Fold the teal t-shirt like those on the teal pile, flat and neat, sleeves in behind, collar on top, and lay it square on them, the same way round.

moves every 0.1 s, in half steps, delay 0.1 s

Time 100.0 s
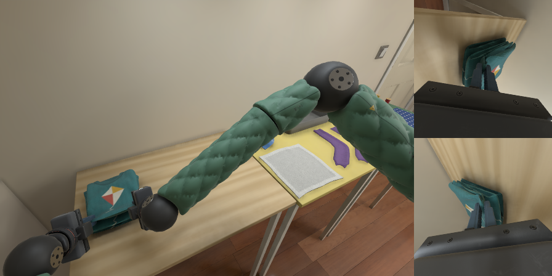C537 R442641350445564553529575440008e576543363 L413641336493564576471426560007e444599170

R504498501
hold
hold
R504496499 L505496497
R505498495 L505496495
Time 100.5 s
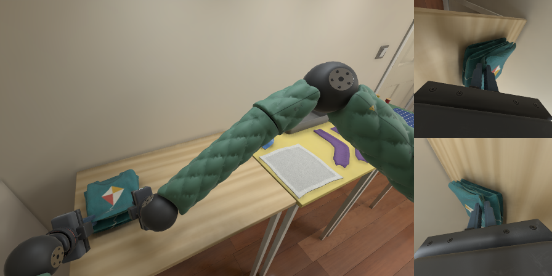C537 R443641350445564553529574440008e576543363 L413641336493564576471426560007e444599170

R506498491 L505498493
R506498489 L508498491
R508500489 L508498489
R508500489 L508498489
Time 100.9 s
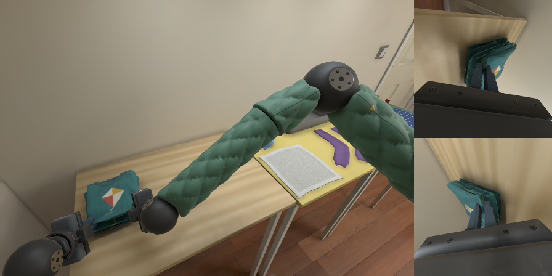C537 R443641348445564553529574440008e576543363 L414641334493564576471425560007e445599169

R508500491 L508500489
R507498493e486510490 L506500491
R505498495 L505498493
hold
